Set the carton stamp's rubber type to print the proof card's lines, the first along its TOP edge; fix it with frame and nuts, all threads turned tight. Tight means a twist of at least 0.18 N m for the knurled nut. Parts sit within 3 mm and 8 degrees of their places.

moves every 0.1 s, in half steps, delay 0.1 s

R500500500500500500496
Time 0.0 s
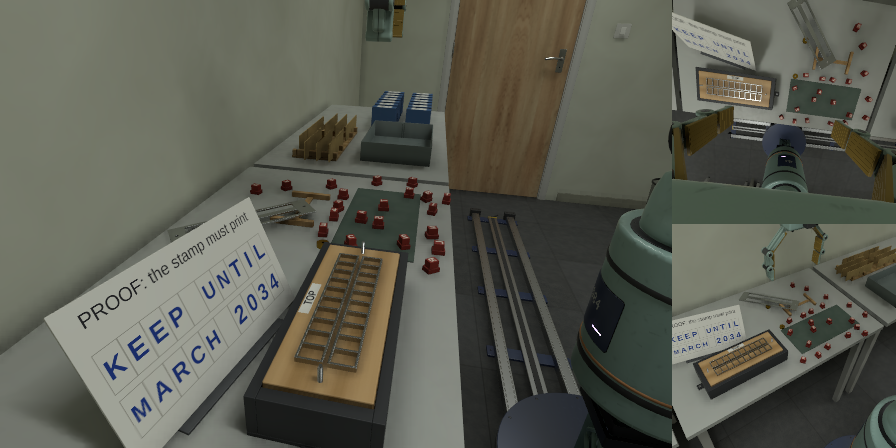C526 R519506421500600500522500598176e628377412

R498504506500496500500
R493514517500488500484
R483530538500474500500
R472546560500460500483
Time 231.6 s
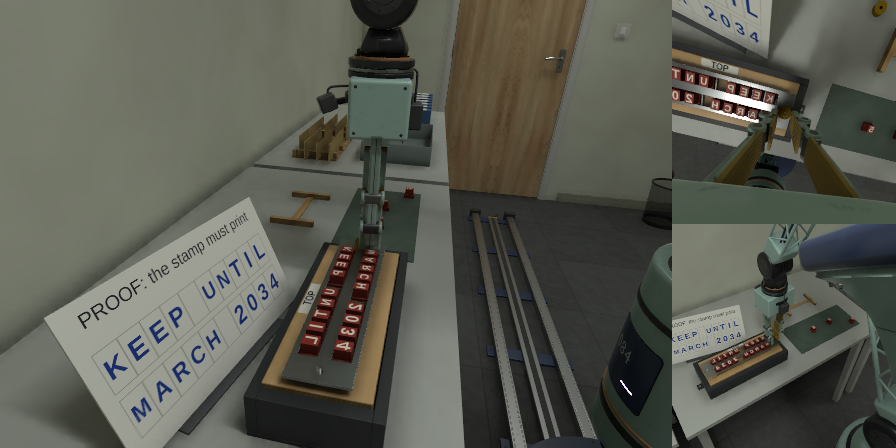C526 R515576401500600500513500599025e577392389

hold
R497500501500498500510
R497500501500500500503
R497500503500496500500
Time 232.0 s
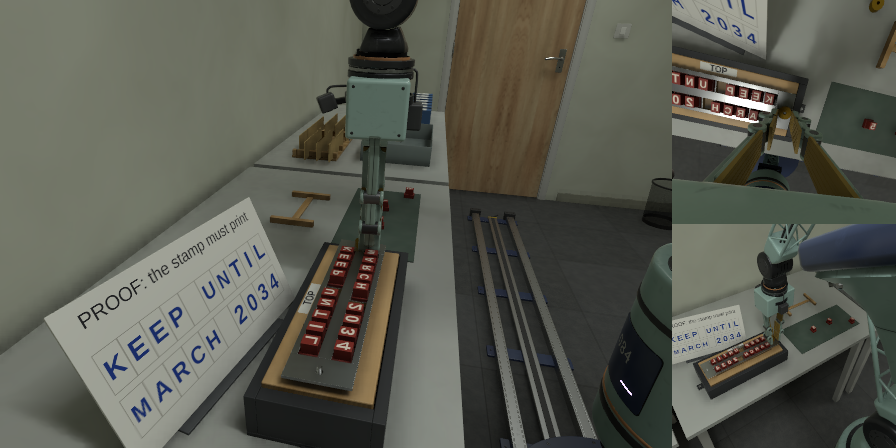C526 R515576401501600500513500599025e577392389

R500500504499470502500
R502500505499440502500
R503498508502424501500
R501500509502422501500
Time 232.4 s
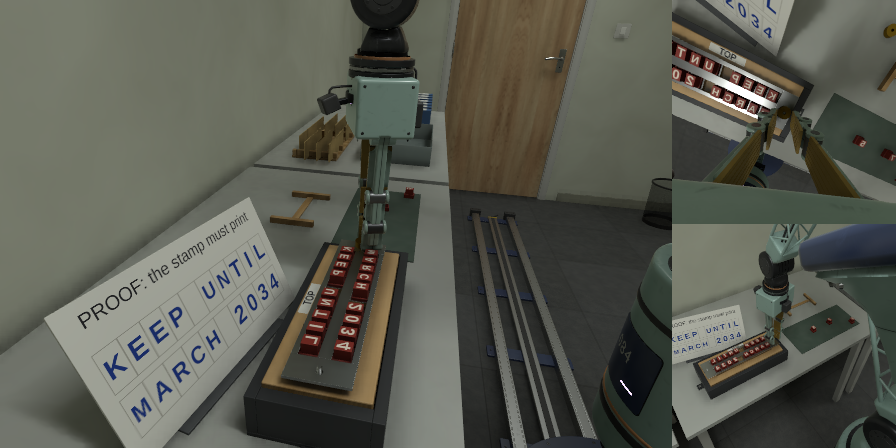C526 R515576402500600500484500599028e578392389

R499500508500422500500
R495500507500422500500
R493500506500422500500
R493500506500420500500
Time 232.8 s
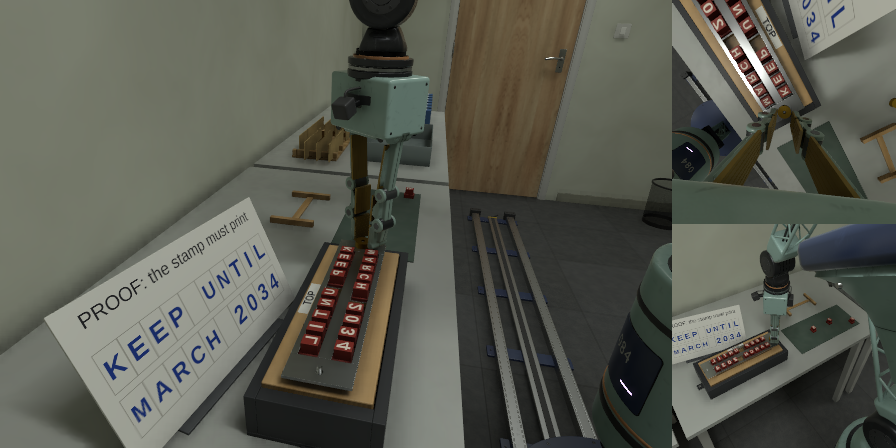C526 R515576403500600500431500572028e578392390

R492500505500420500500
R492500503500422500500
R492500503502420501500
R491500501502420501500
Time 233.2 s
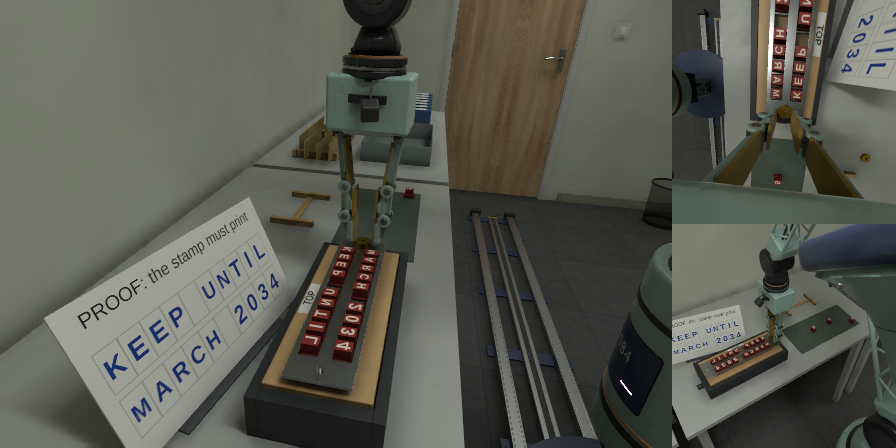C526 R513576404500600500402500520028e577393391

R490500498500420500500
R492502499500420500500
R493502497500420500500
R493500495499422502500
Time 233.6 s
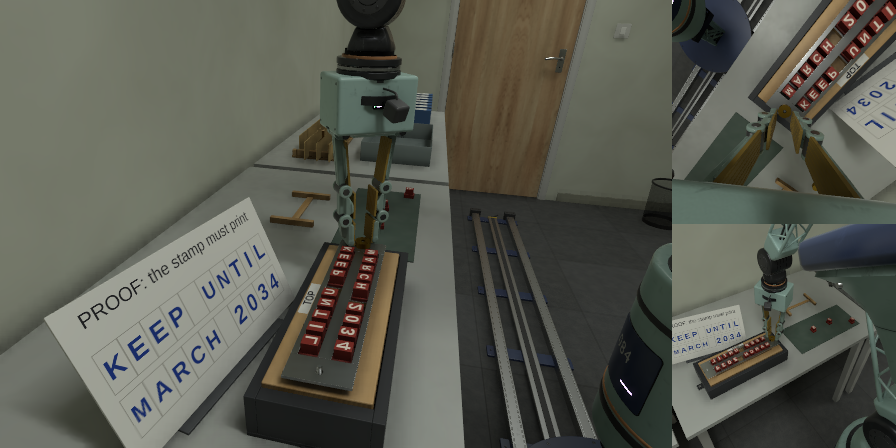C526 R511577404500600500409500459028e575394391

R494500493499420502500
R497500492500418500500
R497500490500422500492
R500500494500450500500
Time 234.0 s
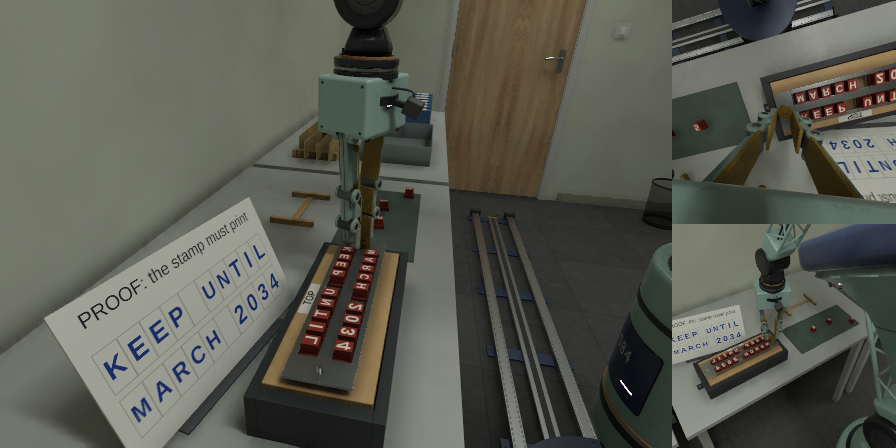C526 R510577403500600500449500414028e575394390

R501498498500482500500
R500500500
R500500500500504500500
R501500503500532500493
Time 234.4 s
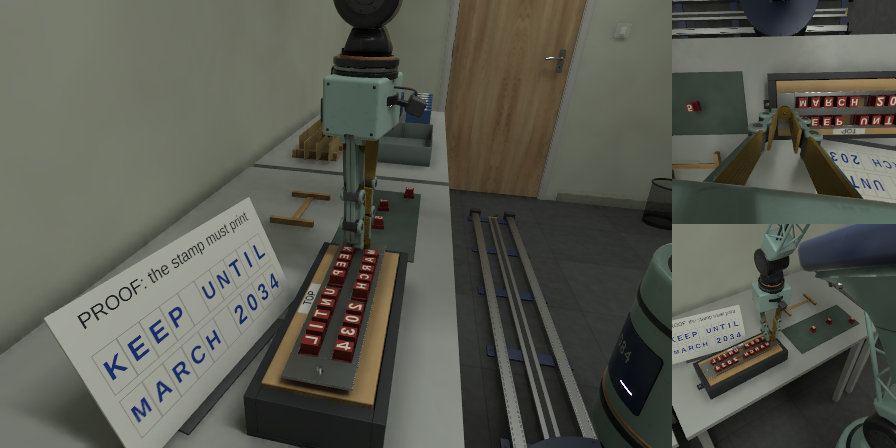C526 R510576402500600500463500407025e575394389

R502500505500566500504
R504500506500582500500
R505500504500580500500
R506500502500580500500
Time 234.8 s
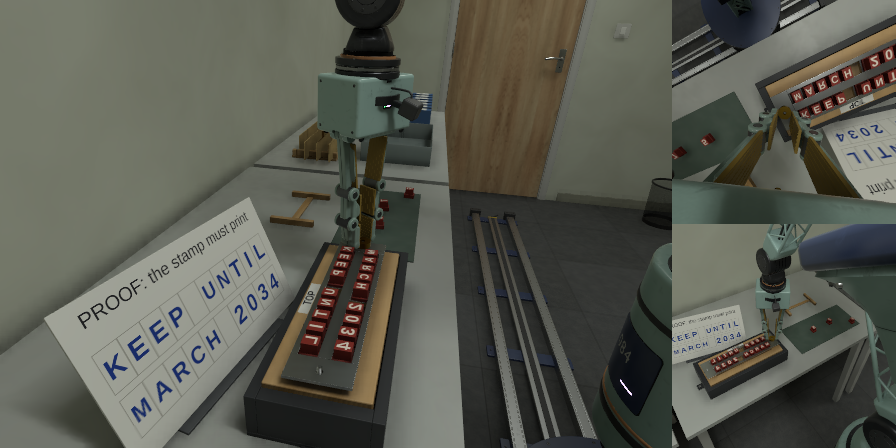C526 R511577403500600500424500435024e575394390

R506500502500580500500
R506500502500580500500
R506500502501580498500
R504500500501580498500
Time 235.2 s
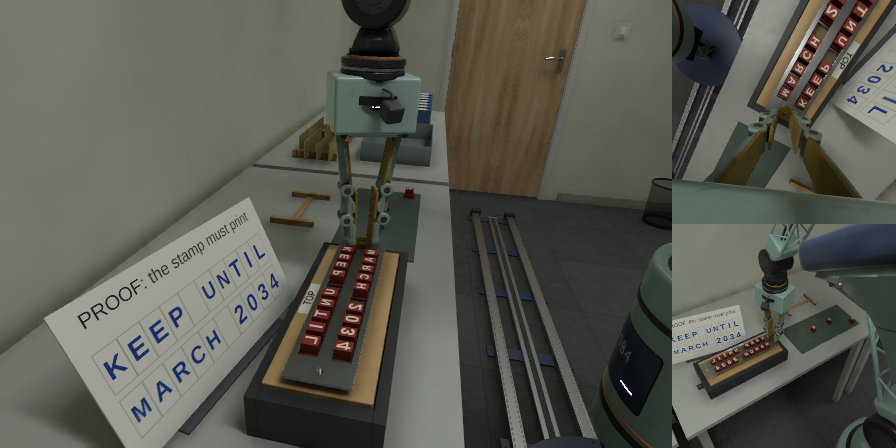C526 R513577404499600500400499491023e576393390

R505500498500580500500
R505500498500580500500
R503500497498578499500
R503500497498578499500
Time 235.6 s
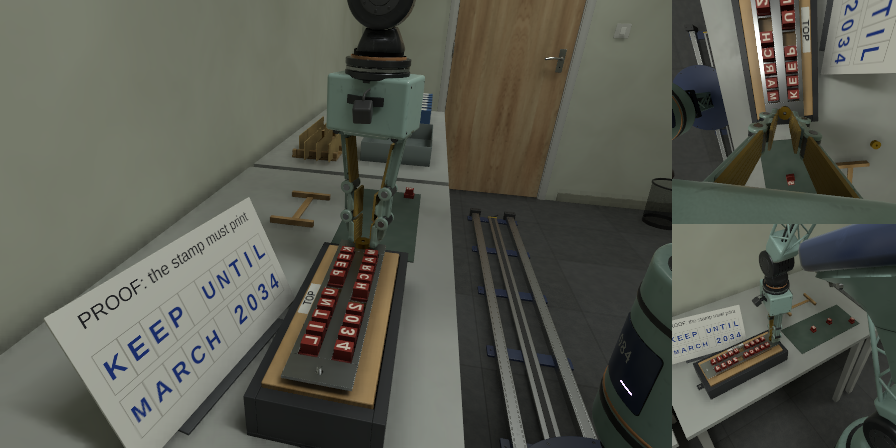C526 R514577403499600500413499550023e577393390

R504500495500580500500
R502500494500580500500
R500500494498580499500
R500500494498580499500
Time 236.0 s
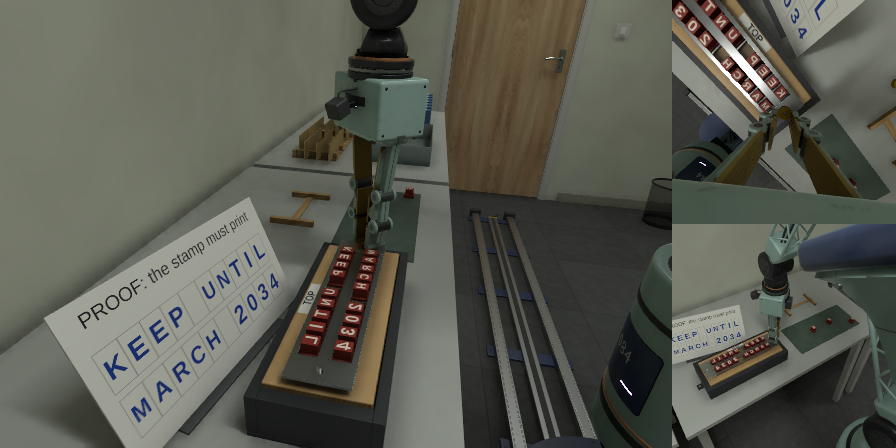C526 R515577402500600501457499590023e577392389

R498500493498580499500
R498500495499572502500
R499500497499542502500
hold
